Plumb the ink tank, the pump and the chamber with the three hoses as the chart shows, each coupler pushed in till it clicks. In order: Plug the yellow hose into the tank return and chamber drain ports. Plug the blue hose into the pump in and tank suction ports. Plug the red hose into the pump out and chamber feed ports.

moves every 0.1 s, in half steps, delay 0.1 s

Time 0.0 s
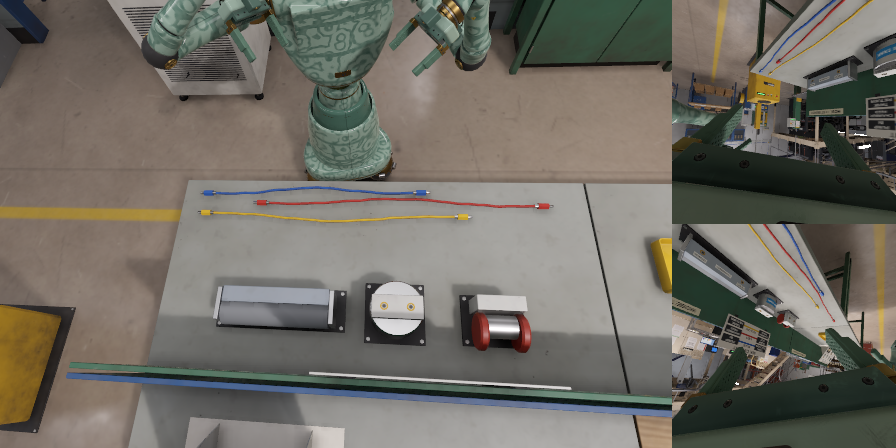C568 R444668432548562438550539577110e364680452 L525683435425550456542485411110e583723478

hold
R500500502
B503502499
L500498502 B506503497
B508505495
L500500500 B511506494
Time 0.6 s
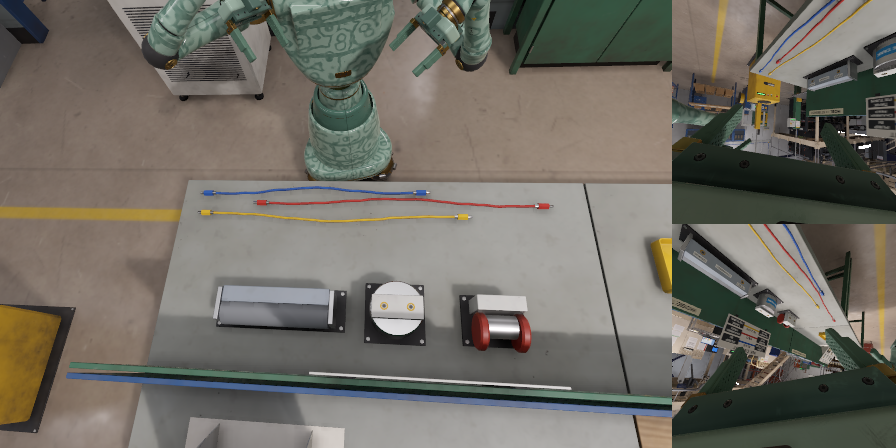C568 R445668431548562438551539577110e365680451 L526683434425550457541485410110e584723475

B514508492
B516509491
B518511490
B520512489
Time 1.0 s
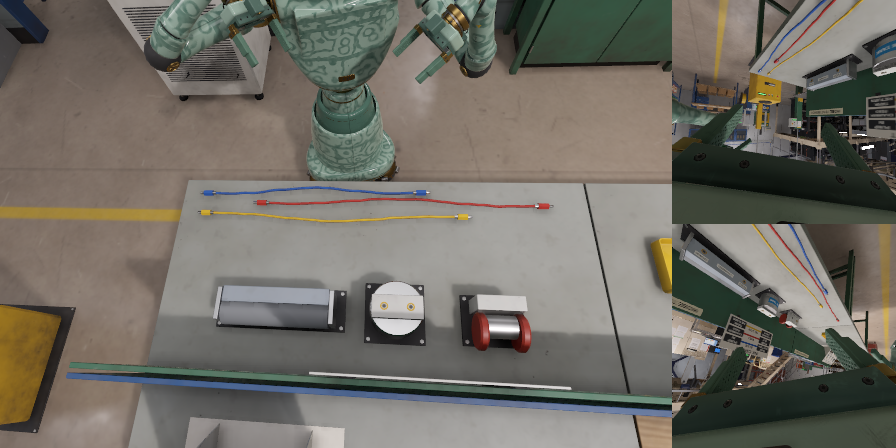C568 R446668427546562437552538576110e367680449 L527683429424550458540485409110e586724470

B523513488
B525514487
B526515486
B527516485
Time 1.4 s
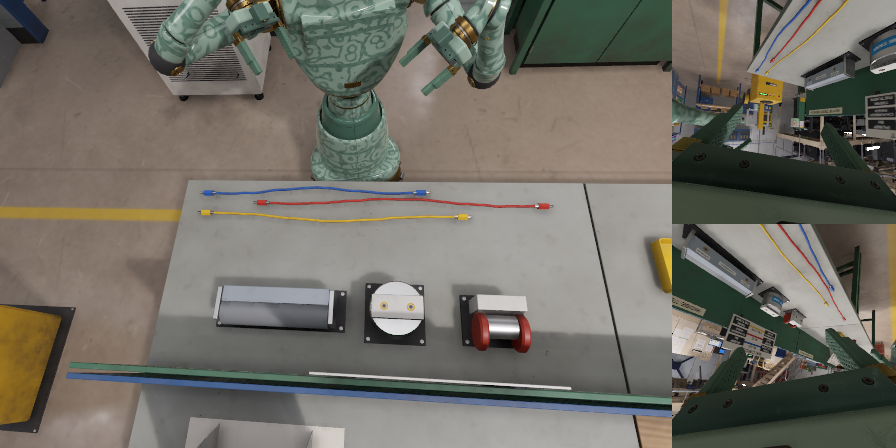C568 R450668419544562435555538574110e372680443 L531683417423550461536485408110e592724454

B528516484
B529516484
B530517484
B530517484
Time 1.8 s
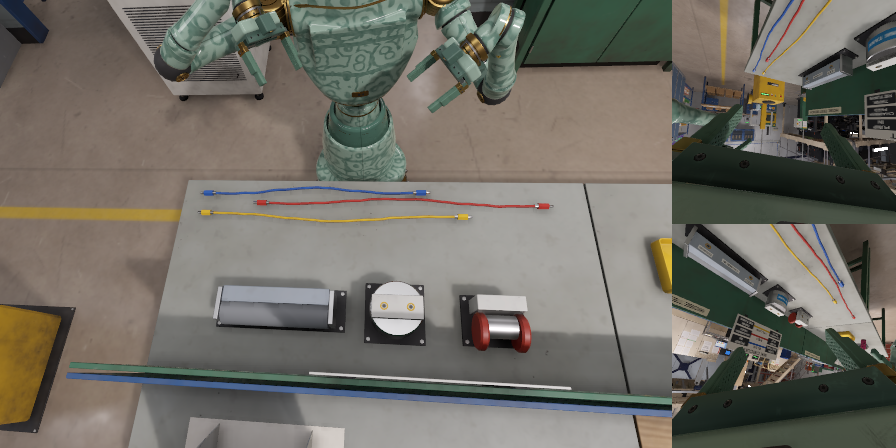C568 R453668411541562433558539572110e376680439 L534683407421550464532485407110e596723443

B530517484
B530517484
B529517484
B528516485
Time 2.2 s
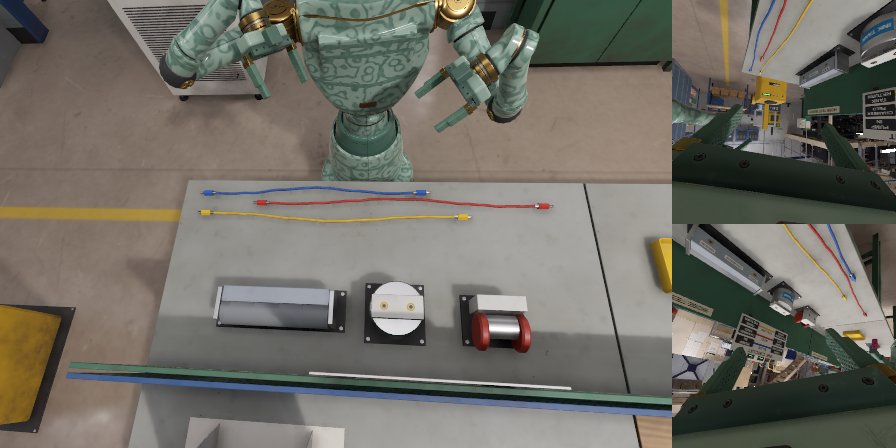C568 R457668400538562431562538569110e382680432 L538683391419550469527485405110e602723422

B527516485
B526515486
B524514487
B523513488
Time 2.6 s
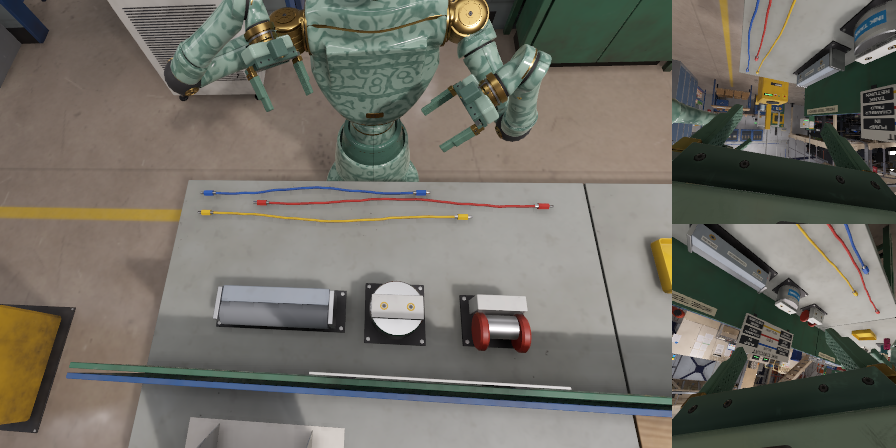C568 R460668392535562430564538566110e385680427 L540683380418550472524485404110e604723411

B521512489
B518510490
B515509491
B513508493
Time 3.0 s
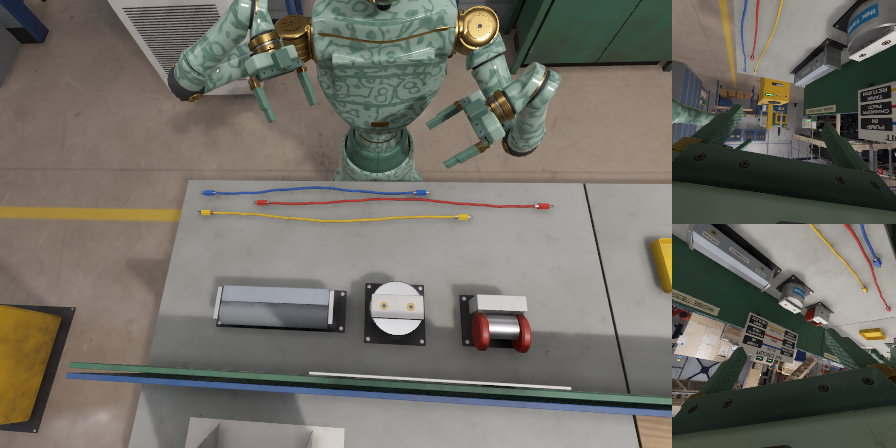C568 R462668385533562429566538564110e388680422 L541683370417550475520485403110e607723397

B511506494
B508504496
B505503497
hold
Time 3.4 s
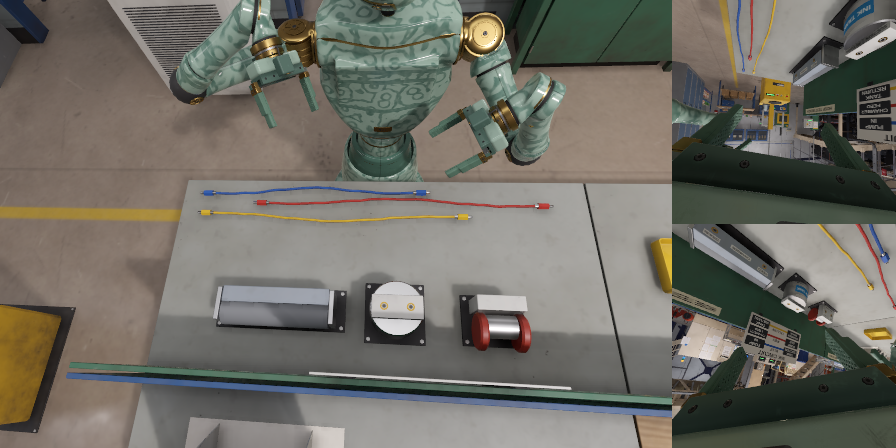C568 R462668381532562428567538563110e389680420 L542683365417550476519485403110e608724393

hold
hold
hold
hold
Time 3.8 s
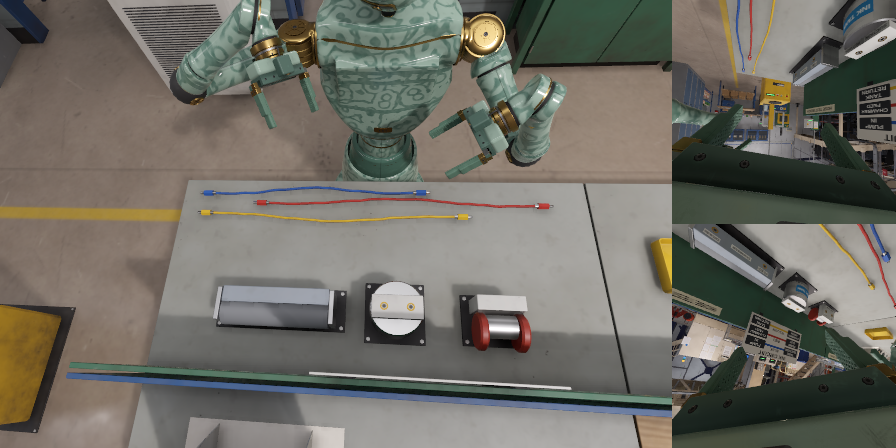C568 R462668381531562428568538563110e390680420 L542683365417550476519485403110e608723392

hold
E501500
E516497
E542492
E567487
E577485
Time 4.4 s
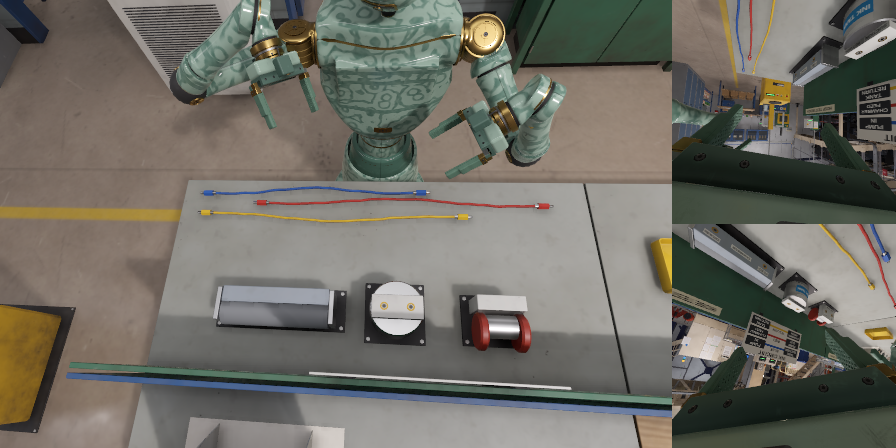C568 R462668381531562428568538563110e390680420 L542683365417550476519485403110e608724392

E562488
hold
hold
hold
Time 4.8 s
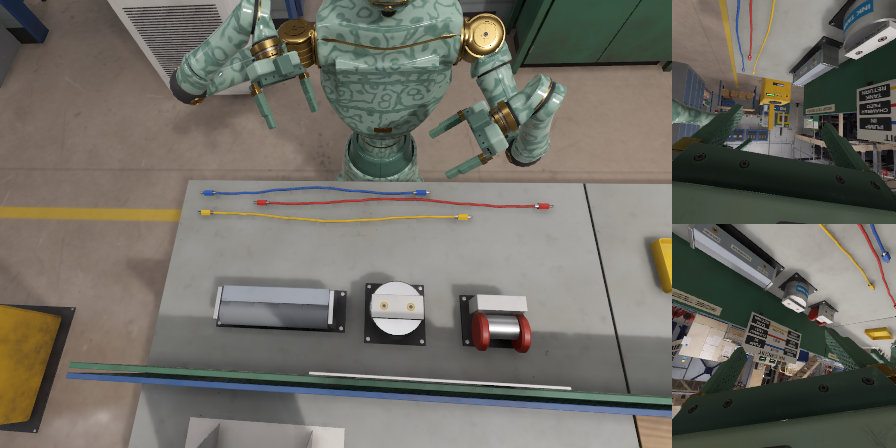C568 R462668381531562428568538563110e390680420 L542683365417550476519485403110e608724392

hold
hold
hold
R498502502500500500460 L500500502500500500460
R492512500502498504460 L500508502500500494460
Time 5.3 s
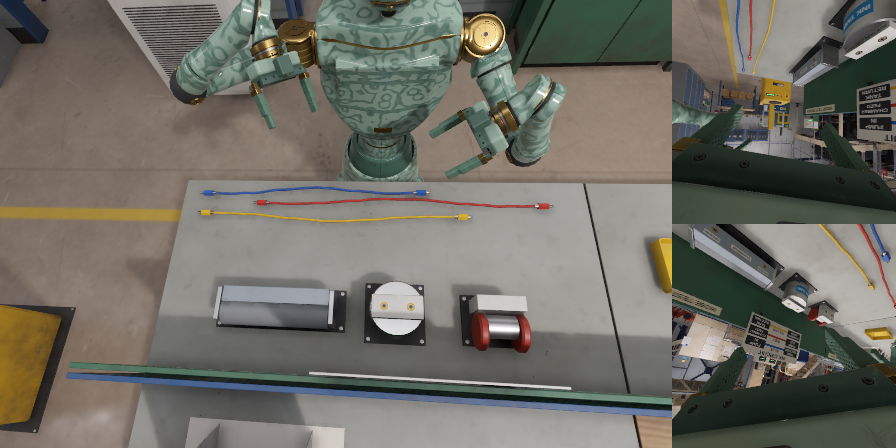C568 R462668381531562428568538563105e390680420 L542683365417550476519485403107e608724392

R484526499506496508460 L502518502502500488460
R470546497510494514466 L504534502503502480466
R458562498515490519500 L506548502503504472500
R446576498519488525500 L510558502505504464500
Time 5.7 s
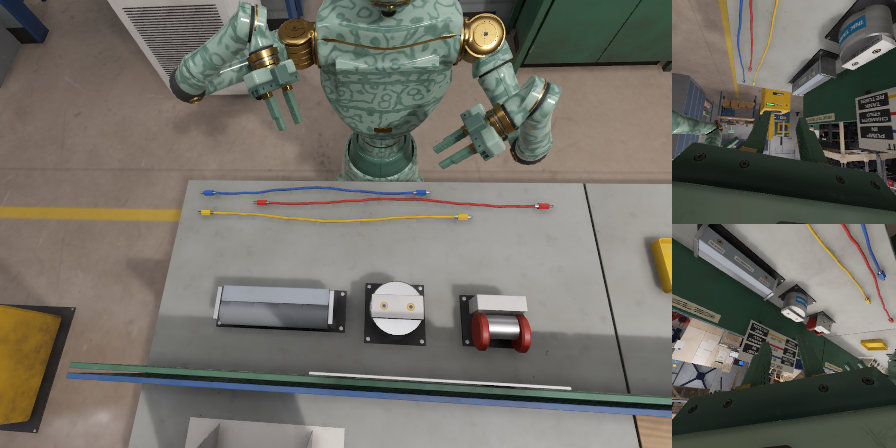C568 R458675381529568433562540567036e387683424 L542688365423559478516484403036e611722393

R438584496519488527500 L512562504505502462500
R434588496521488529500 L514564503505502460500e526472503
R432586496521488529500 L516566503505504460500
R428584495521488527500 L518566503505504460500e528462503
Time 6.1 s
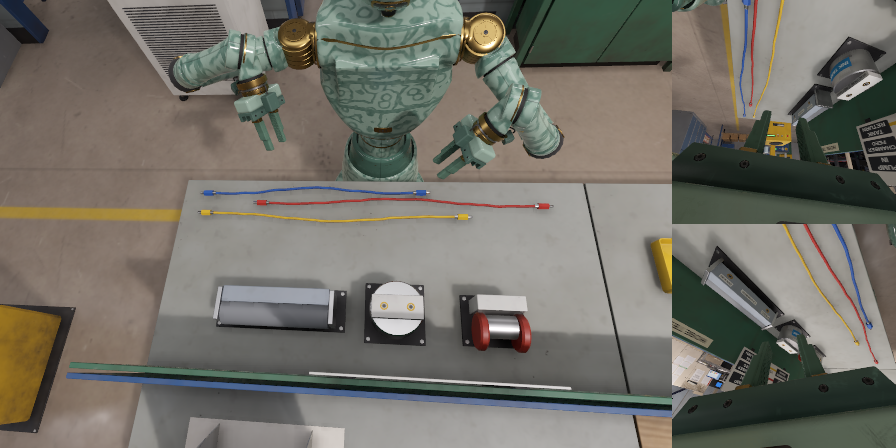C568 R443695380518583448546540579036e381688440 L545703366444581482509484402036e618715394

R426584495521488527500 L520568503507502460500e528460503
R424582497521488529500 L522566503507502460500e520460499
R422582495519488529500 L524566503505502460500e516460499
R420582495519488529500 L524566503505504460500e514460497
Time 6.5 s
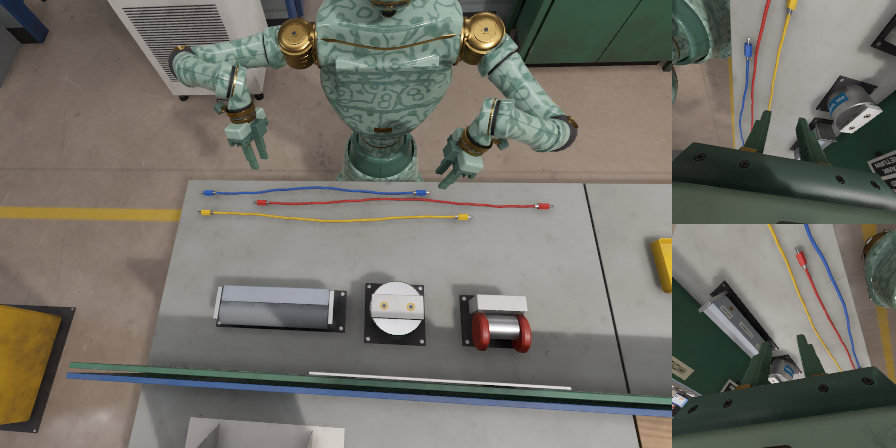C568 R429710379507592461533535588036e379688447 L549716366466593486503486401036e622709394

R418580495521488529500 L526566503505504462500e506458494
R416578495521488529500 L526566503505504462500e502462492
R416578493519488529500 L528568503505502460500e494462488
R414576493519488529500 L528566505505502460500e485460485
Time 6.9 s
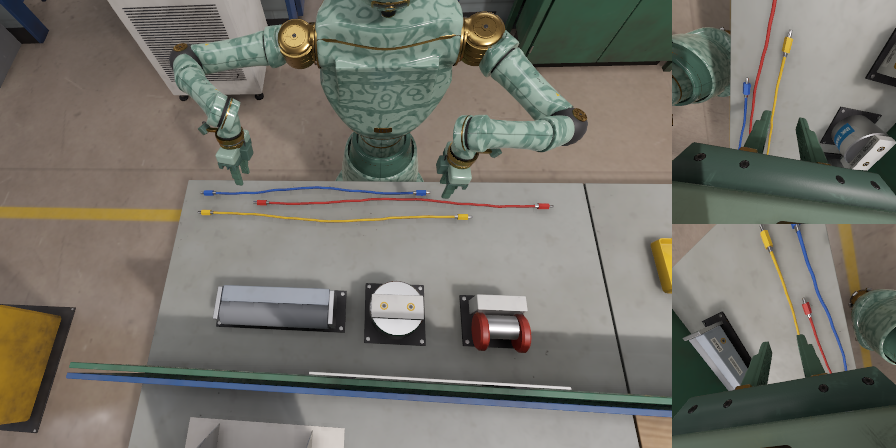C568 R410729377489596476516525595036e379690450 L555732366497599490497490401036e623699393

R412576493519486529500 L528566505505504460500e479460481
R410576491519486529500 L530566503505504460500e473462479
R410574489519488529500 L530566501505504462500e467468477
R416568491519490527500 L532560501505502464500e467478479
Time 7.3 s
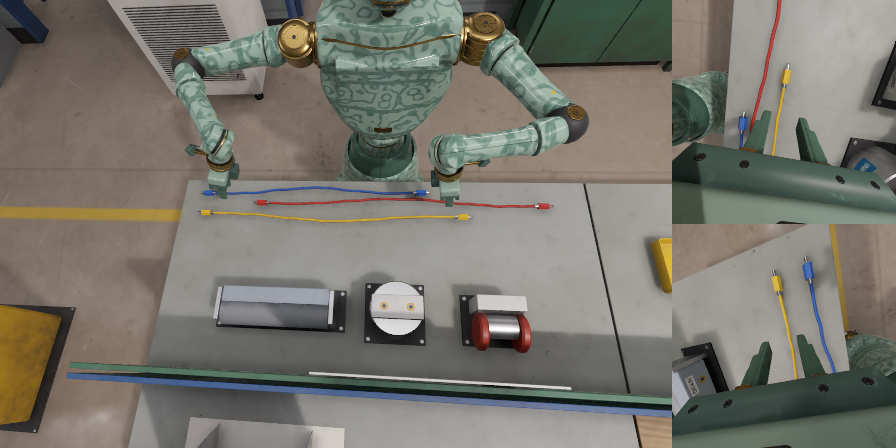C568 R391746376471595489503513599036e379693448 L561746367525596493492495400036e618691388

R424558491515490523500 L534554501505502468500e467482481
R436546492511492520500 L532544501503502474500e473488485
R448534494509494516500 L526534503503502480500e480492489
R462524493506494512500 L518524501501502486500e486492493
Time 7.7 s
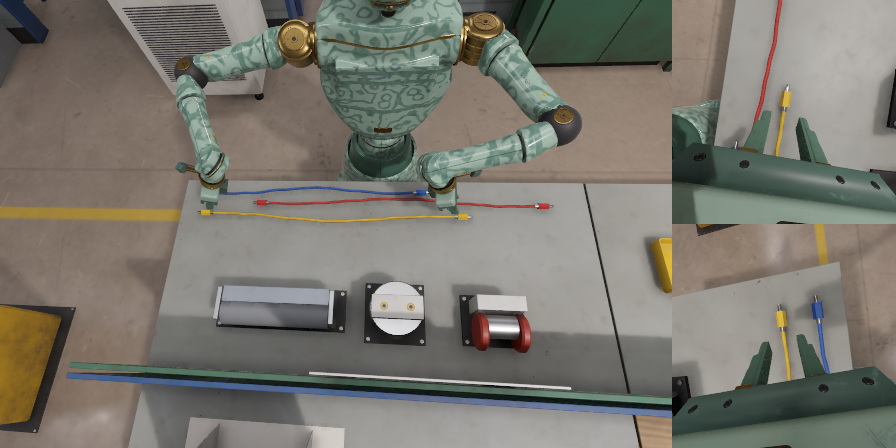C568 R377756374459591496496502600036e380697445 L568756367544590495490499400036e612689385

R476516495504496508500 L512516502500500490500e488492494
R488508498 L506508502500500496500
R496500500
hold
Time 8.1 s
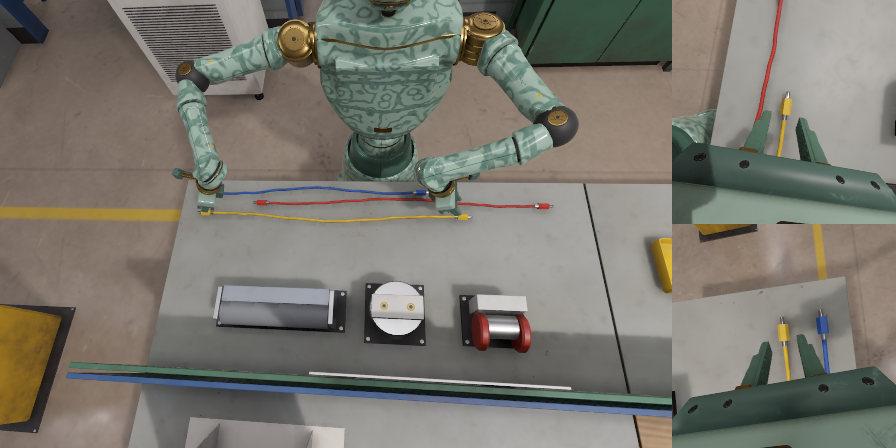C568 R373759374456590498494500600036e380698444 L569759367548588495490500400036e610688384

hold
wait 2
R500506498500504502500 L504506498500498500500
R496514498500508502500 L510516496500496500500
R492528496500512500500 L516530493500492498500
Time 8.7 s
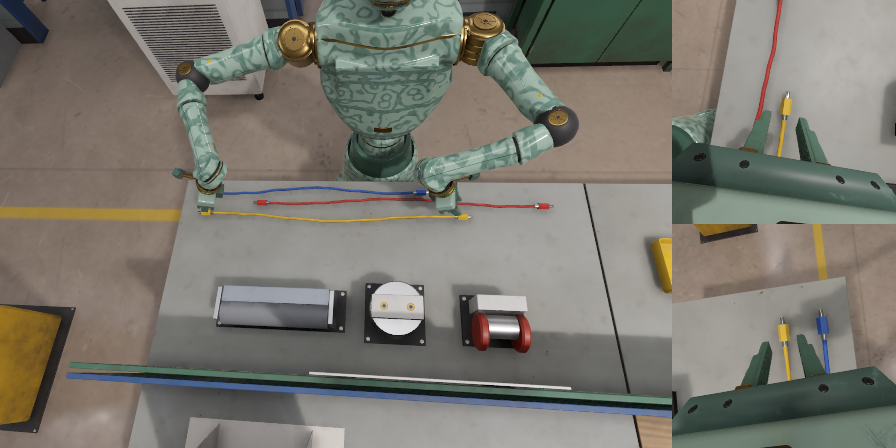C568 R373759373455589498496500600036e381698443 L570759366548588496491500400036e611689385

R488538496500512500500 L520540493500492498500
R486544499500510500500 L520544493500494500500
R486542501 L518542497
R488536500498502500500 L516536499
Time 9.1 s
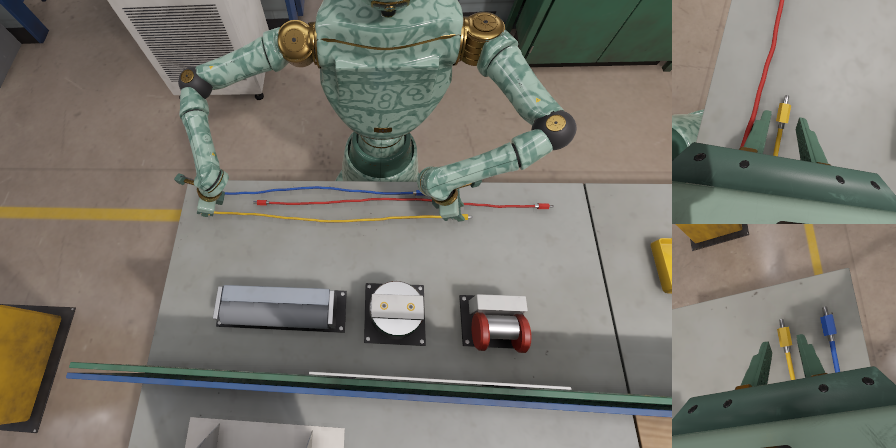C568 R370767373455589502503500600036e382702440 L574768365548587498496500400036e612694385

R490528500 L514528501
R492520500 L510520502
R496512502 L506512502
R498504502 L502504500
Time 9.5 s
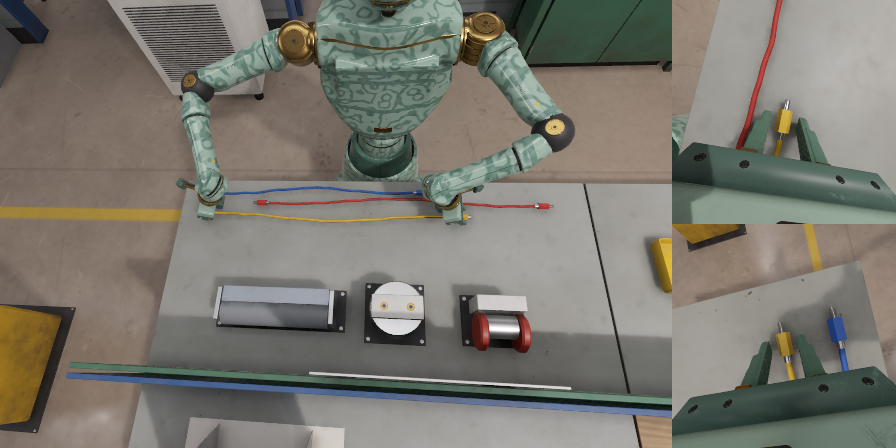C568 R369773373455589502504500600036e382703440 L576773365548587498496500400036e613697386

L500500500
hold
R500500500500500500464 L500500500500500500464
hold
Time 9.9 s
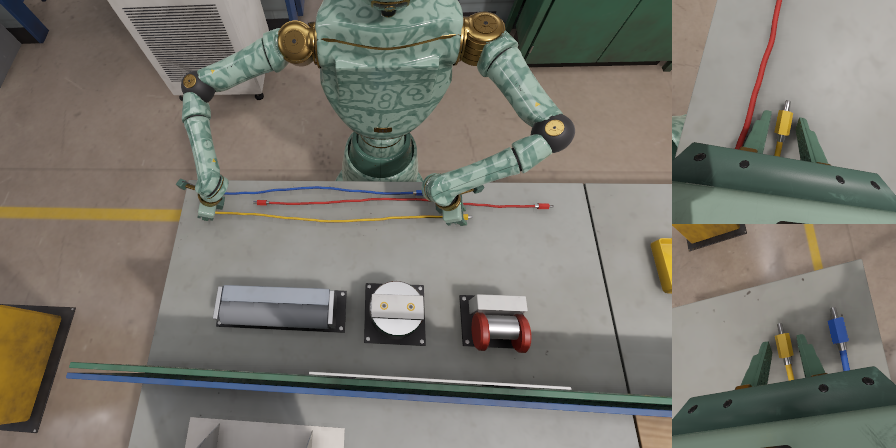C568 R368773373455589501504500600036e382704440 L576774365548588498496500400036e613697386

hold
hold
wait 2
R502484502 L498484500
R502468500500498500500 L498468500500500502500
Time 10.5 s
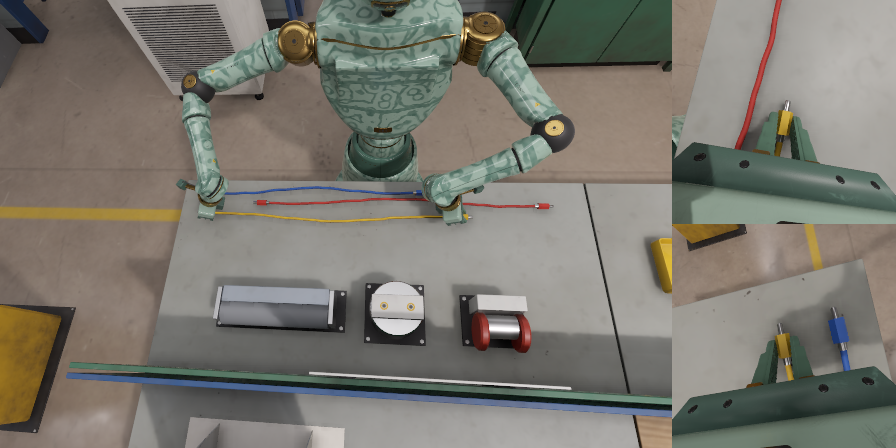C568 R368773373455589502504500600019e382704440 L576774365548587498496500400018e613697386

R504446498500496500500 L496446498498498504500
R508430494500492500500 L492430494498496508500
R509414484502484502500 L487414476497494516500
R511408474502476502500 L483408459493492524500
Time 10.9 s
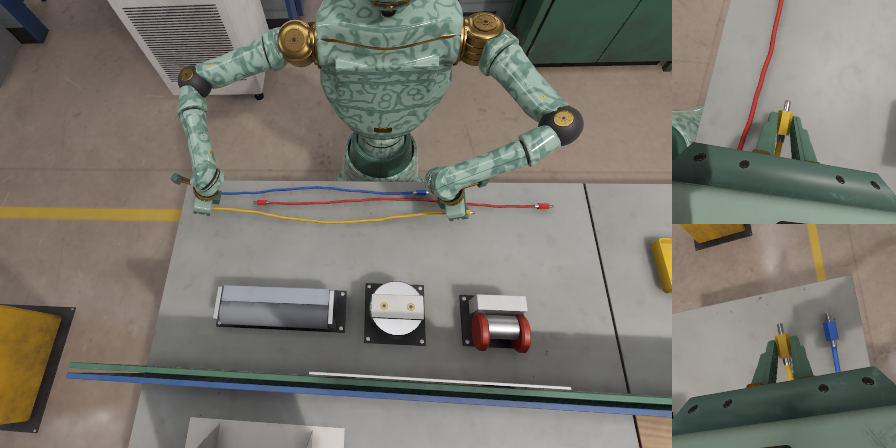C568 R370759371455589499497500600019e381699442 L574759362543590498498498400018e616688388

R513412468504468502500 L482412445491490530500
R513418464504464504500 L480418439491490534500
R517426461502462504500 L476424441491490536500e523496515
R519430459502462502500 L472430447489488538500
